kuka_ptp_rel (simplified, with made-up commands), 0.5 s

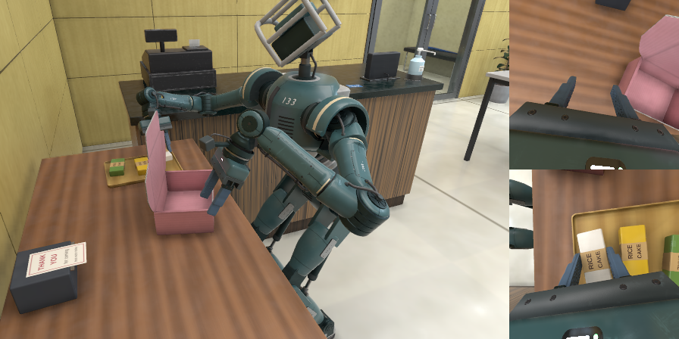R joints 44 58 -31 97 -82 98 -64, 443 -287 60, -4 50 -86, 100 7 -1, 45. L joints 61 60 -36 121 -109 99 40, 469 276 169, 50 -8 -86, -14 -99 1, 64. Torso joints 282. Base. Camera 707 935 615, -42 -78 -46, -88 47 2

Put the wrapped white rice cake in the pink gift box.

R: PTP_REL {A1 -1.10, A2 3.77, A3 2.51, A4 14.79, A5 -0.97, A6 -6.85, A7 25.71}
R: GRIP(44.0)
